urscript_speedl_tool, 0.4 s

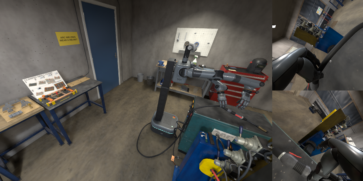R 1080 631 792, -19 98 10, -47 0 -88, 88, tips 17 -5 124, 28 99 125, 6 99 124, -17 99 121. L 979 707 861, 24 90 -36, 45 22 87, 15, tips 17 -28 125, 25 -60 125, 6 -59 126, -13 -57 120. Base. Camera 822, 2 53 85, 100 -3 0

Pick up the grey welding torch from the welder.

speedl(in_tool([0.000, 0.000, 0.000, 0.00, 0.00, 0.00]), a=5) # right
rq_move(22) # right
set_thumb([0.000, 0.000, 0.000]) # right
set_index([0.000, 0.000, 0.000]) # right
set_middle([0.000, 0.000, 0.000]) # right
set_ring([0.000, 0.000, 0.000]) # right
speedl(in_tool([-0.001, 0.001, -0.005, 0.00, 0.00, 0.00]), a=5) # left
rq_move(254) # left
set_thumb([0.000, -0.008, -0.005]) # left
set_index([0.000, 0.006, 0.000]) # left
set_middle([0.000, 0.000, 0.000]) # left
set_ring([0.000, 0.003, 0.000]) # left
set_base([0.000, 0.000, 0.000])
